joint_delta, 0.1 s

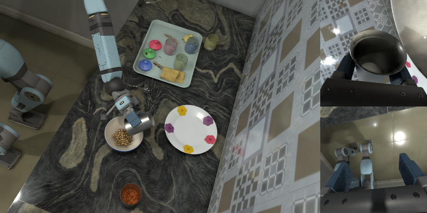R joints 88 62 -76 119 -84 102 -122, 492 -326 346, 0 0 -100, 0 -100 0, 94. L joints 80 6 -122 56 -49 -31 -148, 839 -33 133, 82 -57 -8, 25 48 -84, 65. Torso joints 382. Camera 919 -474 1046, -3 51 -86, 93 33 16

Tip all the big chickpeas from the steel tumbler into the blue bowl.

L498505512498496522533490
